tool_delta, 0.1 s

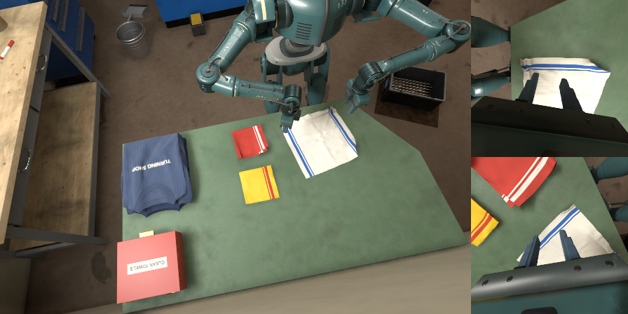R 144 916 520, 1 100 0, 27 0 96, 38. L 420 916 603, 0 100 1, 16 1 -99, 41. Base. Camera 1843, -7 92 38, 100 8 0

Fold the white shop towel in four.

R485487497500500480500 L503529495500500500500 B500500500
